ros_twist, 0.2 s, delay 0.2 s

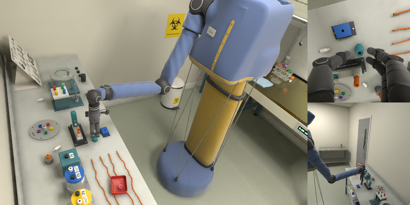R 840 -162 82, 1 2 -100, 39 92 2, 44, tips 0 -34 177, 15 33 178, -15 33 178. Base. Camera 1231 767 1137, -52 -58 -62, -81 57 14

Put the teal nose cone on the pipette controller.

twist: {linear: {x: 0.002, y: 0.001, z: -0.094}, angular: {x: 0.00, y: 0.00, z: 0.00}}
gripper: {position: 0.045}
thumb: {thumb_x: 0.000, thumb_y: 0.000, thumb_z: 0.000}
index: {index_x: 0.000, index_y: 0.000, index_z: 0.000}
middle: {middle_x: 0.000, middle_y: 0.000, middle_z: 0.000}
cmd_vel: {linear: {x: 0.000, y: 0.000}, angular: {z: 0.00}}
